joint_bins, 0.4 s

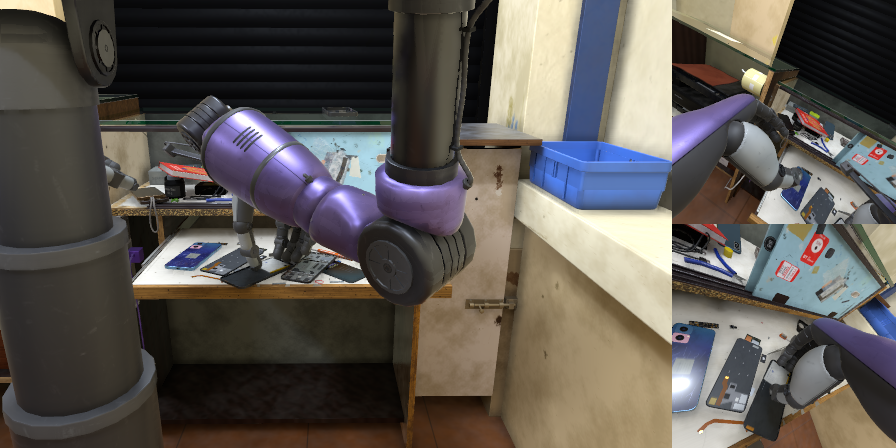R joints 10 6 -45 109 -28 -105 77, 571 -135 31, 0 0 -100, 75 -66 0, 49, tips 26 44 217, 37 119 220, 7 120 219, -22 120 213, -48 123 191. L joints -33 -2 -11 137 -6 -36 65, 538 168 219, 57 -64 -51, -77 -64 -5, 86, tips 26 -26 218, 37 -138 219, 7 -138 219, -22 -139 213, -48 -143 191. Torso joints 545. Camera -452 -272 434, 95 -1 -31, -1 -100 0

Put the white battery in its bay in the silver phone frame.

128 127 127 128 127 128 128 75 128 128 128 128 128 128 128 128 128 128 128 128 128 128 128 128 128 128 128 128 128 128 131 128 128 128 128 128 128 128 128 128 128 128 128 128 128 128 128
